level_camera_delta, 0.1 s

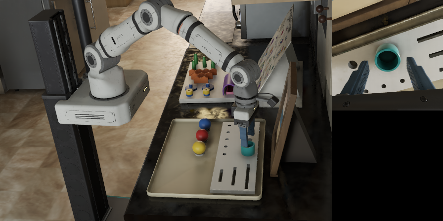R 161 861 1349, 0 100 0, -44 0 -90, 58. Base. Camera 939, -5 48 88, 99 11 0

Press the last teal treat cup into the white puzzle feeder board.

R499507501
